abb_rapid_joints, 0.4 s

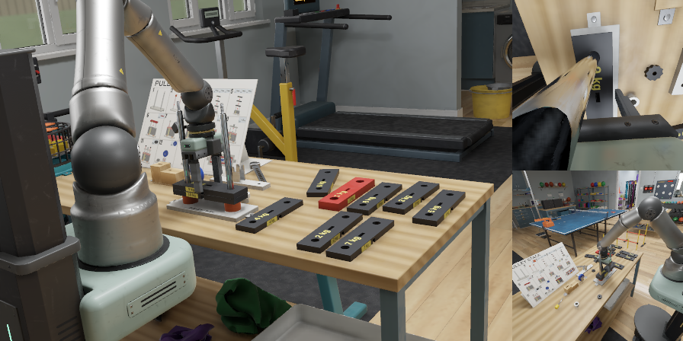R joints -49 40 -30 107 23 45 95, 476 198 848, -7 -8 -99, 100 2 -7, 64. Torso joints 498. Base. Camera -554 -801 1294, 74 61 -28, 61 -79 -9
MoveAbsJ [-48.8,39.6,-30.1,107.3,23.0,45.0,94.8], vmax, fine, tool0;
g_MoveTo 64.0;
Set_torso [498.0];
Set_base [0.0,0.0,0.0];

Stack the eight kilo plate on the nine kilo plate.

MoveAbsJ [-49.8,37.0,-31.6,106.6,21.3,48.2,96.0], vmax, fine, tool0;
